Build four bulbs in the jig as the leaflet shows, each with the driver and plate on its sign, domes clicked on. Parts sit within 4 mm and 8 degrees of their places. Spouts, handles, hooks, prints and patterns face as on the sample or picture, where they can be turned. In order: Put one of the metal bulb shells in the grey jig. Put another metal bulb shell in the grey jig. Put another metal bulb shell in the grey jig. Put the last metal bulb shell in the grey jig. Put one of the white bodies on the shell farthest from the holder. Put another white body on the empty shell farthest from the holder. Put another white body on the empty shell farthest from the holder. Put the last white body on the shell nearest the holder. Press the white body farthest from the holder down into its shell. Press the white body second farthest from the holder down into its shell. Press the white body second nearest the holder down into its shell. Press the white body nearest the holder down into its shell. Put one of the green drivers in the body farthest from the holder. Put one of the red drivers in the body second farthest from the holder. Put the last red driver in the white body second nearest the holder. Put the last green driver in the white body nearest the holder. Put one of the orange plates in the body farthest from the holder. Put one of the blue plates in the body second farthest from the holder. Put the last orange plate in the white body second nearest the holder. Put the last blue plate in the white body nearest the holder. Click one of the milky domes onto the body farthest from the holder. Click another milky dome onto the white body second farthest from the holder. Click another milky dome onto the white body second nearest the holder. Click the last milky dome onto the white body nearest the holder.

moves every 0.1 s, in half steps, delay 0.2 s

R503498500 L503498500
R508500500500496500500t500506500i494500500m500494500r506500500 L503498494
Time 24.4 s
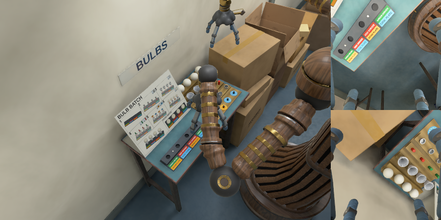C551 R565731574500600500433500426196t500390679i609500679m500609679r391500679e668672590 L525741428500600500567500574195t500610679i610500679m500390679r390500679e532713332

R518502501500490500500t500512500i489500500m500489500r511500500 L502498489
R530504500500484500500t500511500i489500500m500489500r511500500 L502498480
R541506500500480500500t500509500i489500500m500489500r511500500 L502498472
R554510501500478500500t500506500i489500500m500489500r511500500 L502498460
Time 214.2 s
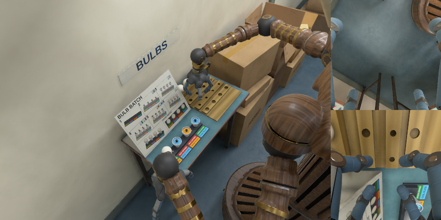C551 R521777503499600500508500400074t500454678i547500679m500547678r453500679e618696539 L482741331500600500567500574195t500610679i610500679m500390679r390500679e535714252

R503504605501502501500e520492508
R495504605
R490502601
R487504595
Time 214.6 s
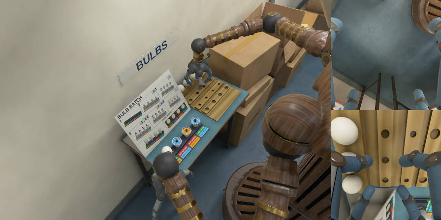C551 R523778527499600500508500400074t500454678i547500679m500547678r453500679e626695542 L482741331500600500567500574195t500610679i610500679m500390679r390500679e535714252

R488506582
R491506568e480496495
R493508551e483498495
R497508535e487498496
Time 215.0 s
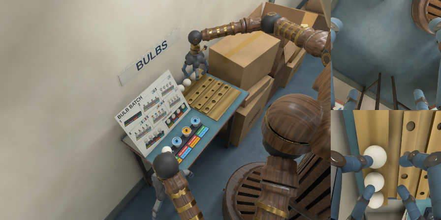C551 R520779547500600499508499400074t500454678i547500679m500547678r453500679e624694541 L482741331500600500567500574195t500610679i610500679m500390679r390500679e535714252

R501504517e489500498
R502500504e494502497
hold
hold
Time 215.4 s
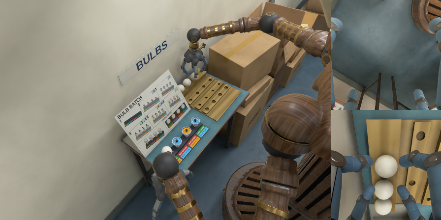C551 R519781553500600500508500400074t500454678i547500679m500547678r453500679e622694541 L482741331500600500567500574195t500610679i610500679m500390679r390500679e535714252

R501518499t500502500i498500500m500498500r502500500
R501536499t500504500i496500500m500496500r504500500
R501540499r504500500
R503532500t500504500i496500500m500496500r504500500
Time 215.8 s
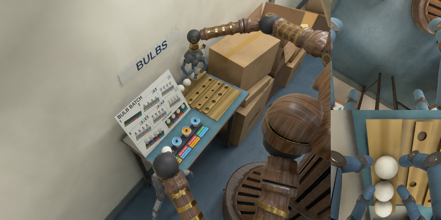C551 R519784553499600500508500400072t500455678i546500678m500546678r454500679e622695540 L482741331500600500567500574195t500610679i610500679m500390679r390500679e535714252

R504522498t500504500i496500500m500496500r504500500
R503512497i496500500m500496500r504500500
Rt500504500i496500500m500496500r504500500
R503500500t500504500i496500500m500496500r504500500
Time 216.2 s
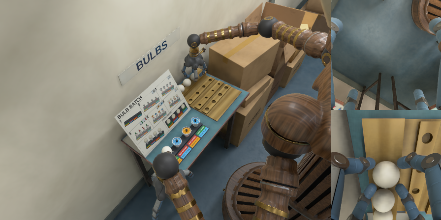C551 R519790553499600500508500400062t500460678i541500679m500541678r459500679e621699539 L482741331500600500567500574195t500610679i610500679m500390679r390500679e535714252

Ri496500500m500496500r504500500
Rt500504500i496500500m500496500r504500500
Rt500504500i496500500m500496500r504500500
Rt500499500i499500500m500501500r505500500
Rt500507497i488500495m500488495r512500495
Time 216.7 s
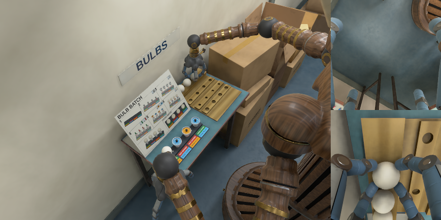C551 R519791553499600500508500400052t500465679i536500679m500537679r464500679e621700539 L482741331500600500567500574195t500610679i610500679m500390679r390500679e535714252

Rt500516492i476500488m500476488r524500488
R503496500t500523488i466500481m500466482r533500481
R503486500m500468483
R503474500t500521489r531501482
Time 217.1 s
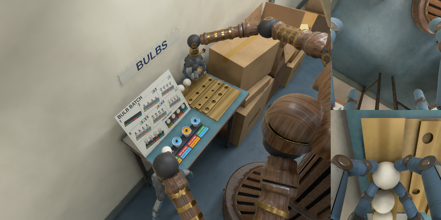C551 R519791553499600500508500400048t500467678i534500678m500534677r467499678e621700539 L482741331500600500567500574195t500610679i610500679m500390679r390500679e535714252

R503462494e497478506
R505456483i468499483m501469484
R506458462
R507466438
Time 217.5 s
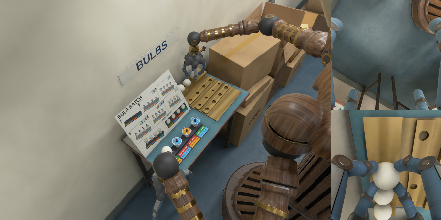C551 R519786552499600500507500400047t500467677i534501678m500534677r467499678e622697540 L482741331500600500567500574195t500610679i610500679m500390679r390500679e535714252

R507476413
R508484401e497496500
R505492395
R502494395
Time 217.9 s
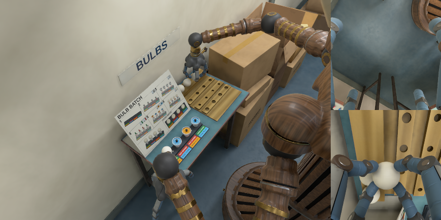C551 R520778536499600501507501400047t500467677i534500678m500534677r467499678e624694541 L482741331500600500567500574195t500610679i610500679m500390679r390500679e535714252

R498496394
R491496396e461506486
R485496396e451504482
R480496396e445506476
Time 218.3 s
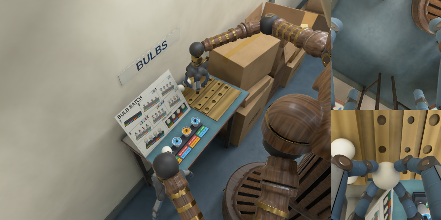C551 R519777513499600501507501400047t500467677i534500678m500534677r467499678e621695540 L482741331500600500567500574195t500610679i610500679m500390679r390500679e535714252

R474496399e440508471
R470496400e435508467
R467494401e431506463
R463494402e428506457
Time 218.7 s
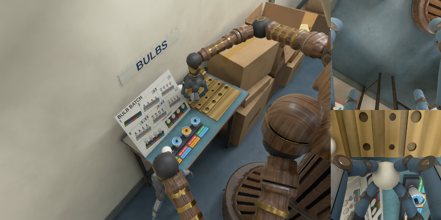C551 R515776493499600501507501400047t500467677i534500678m500534677r467499678e610696535 L482741331500600500567500574195t500610679i610500679m500390679r390500679e535714252

R462494404e426504453
R462494404e428504449
R460494405e429504444
R460496405e430502440
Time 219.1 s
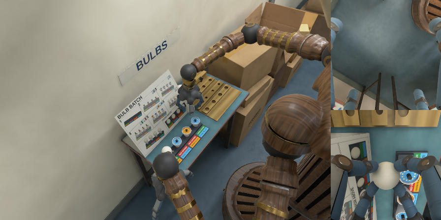C551 R505775468500600501507501400047t500467677i534500678m500534677r467499678e595697526 L482741331500600500567500574195t500610679i610500679m500390679r390500679e534714252

R460496405e431502436
R460494405e433502431
R462496406499500501500i468498482m502470484r531502482e437500430
R463496411e443500430
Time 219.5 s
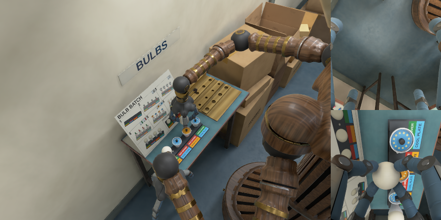C551 R496775447500600501507501400047t500467677i534500678m500534677r467499678e579697513 L482741331500600500567500574195t500610679i610500679m500390679r390500679e534714252

R468498423e451500435
R474502437e461500445
R482502452
R488504466
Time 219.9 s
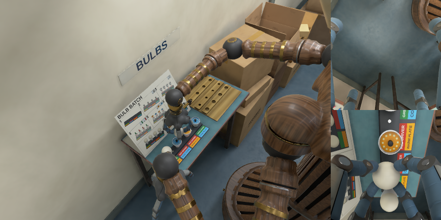C551 R488775430500600500507500400047t500467677i534500678m501534677r467500678e567697498 L482741331500600500567500574195t500610679i610500679m500390679r390500679e534714252

R495502485
R501500496
hold
hold
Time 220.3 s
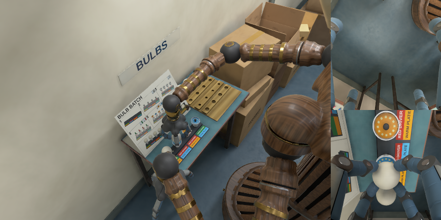C551 R484776422500600500507500400047t500467677i534500678m501534677r467500678e562697492 L482741331500600500567500574195t500610679i610500679m500390679r390500679e534714252

R504508501
R503520503
R503524503
R503520500
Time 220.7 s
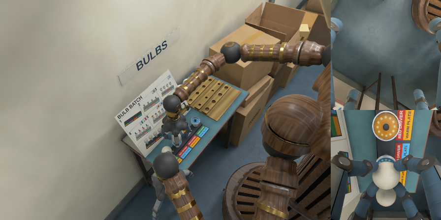C551 R485777422499600500507500400047t500467677i534500678m501534677r467500678e563698492 L482741331500600500567500574195t500610679i610500679m500390679r390500679e534714252

R503516500
R501516501
R503518500
R503522500
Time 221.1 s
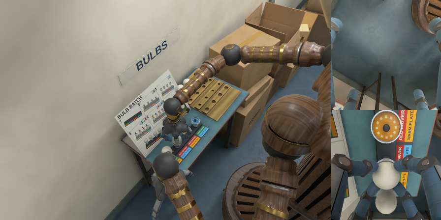C551 R484782422499600500507500400047t500467677i534500678m501534677r467500678e563701491 L482741331500600500567500574195t500610679i610500679m500390679r390500679e534714252

R504524501
R504532501i468500483m499469484r531500483
R503536500
R504536501
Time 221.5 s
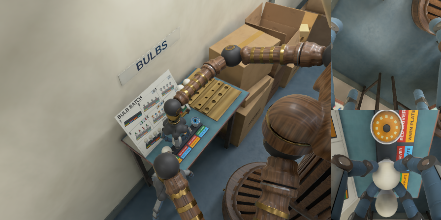C551 R484783422499600500507500400047t500467677i534500677m501534677r467500677e563702490 L482741331500600500567500574195t500610679i610500679m500390679r390500679e534714252

R504528501e498506496
R504518501
R504512501
R504506501
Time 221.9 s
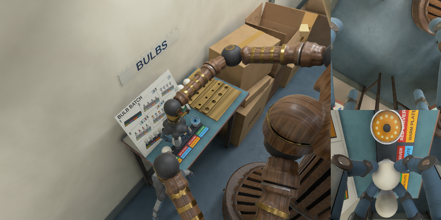C551 R484784422499600500508500400047t500467677i534500677m500534677r467500677e563702490 L482741331500600500567500574195t500610679i610500679m500390679r390500679e534714253

R506504500
hold
hold
hold
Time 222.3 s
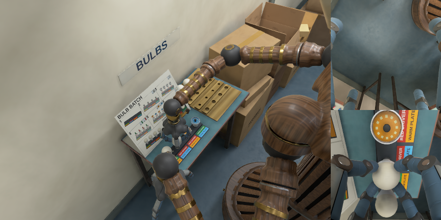C551 R484784422499600500507500400047t500467677i534500677m500534677r467500677e563701491 L482741331500600500567500574195t500610679i610500679m500390679r390500679e534714252

R503502500t500516493i475500488m500476488r524500488
Rt500505498i491500497m500491497r509500497
Rt500499500i501500500m500501500r499500500
R504502501i501500500m500501500
Rt500499500i501500500m500501500r499500500
Rt500498500i502500500m500502500r498500500
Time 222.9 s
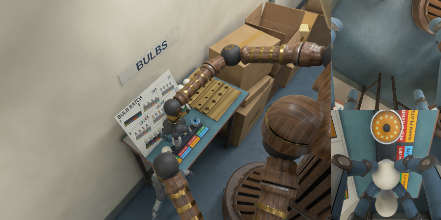C551 R484783422499600500507500400050t500466677i535500678m500536678r465499678e563701491 L482741331500600500567500574195t500610679i610500679m500390679r390500679e534714252

Rt500494500i506500500m500506500r493500500
R503498500t500489500i511500500m500511500r488500500
R503486500t500491501i509500501m500509501r490500501
R503472500
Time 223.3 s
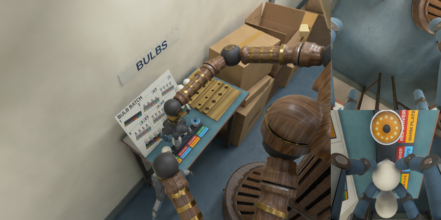C551 R485784422499600500507500400059t500461677i539500678m500539678r461500678e563701491 L482741331500600500567500574195t500610679i610500679m500390679r390500679e534714252

R506460505t500498501
R509452514
R515452531e508472527
R526458552
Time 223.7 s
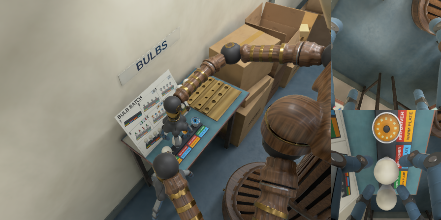C551 R485777423499600500507500400073t500454679i546500679m500547679r453500679e563699492 L482741331500600500567500574195t500610679i610500679m500390679r390500679e534714252

R536468572
R542478586
R544486593e553492566
R544492596
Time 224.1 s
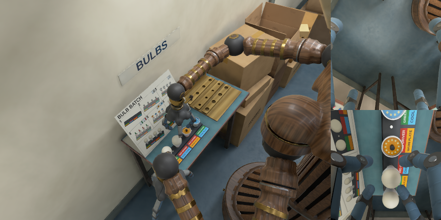C551 R491769436499600500507500400074t500454679i546500679m500547679r453500679e569695503 L482741331500600500567500574195t500610679i610500679m500390679r390500679e534714252

R546496598
R546498598
R546500598e565498553
R546500598e564492549
